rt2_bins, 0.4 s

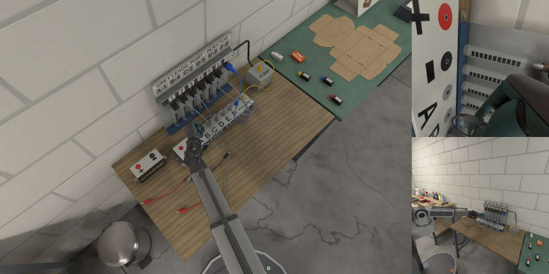R 843 -200 876, 26 -82 -52, 96 29 1, 0, tips 17 39 121, 16 62 122, 7 32 70, -8 29 64, -17 31 56. Base. Camera 339 40 1949, 38 -20 -90, -50 -87 -2

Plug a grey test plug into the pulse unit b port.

0 128 125 126 128 128 128 255 127 124 130 127 132 129 128 128 128 128 128 128 128 128 128 128 128 128
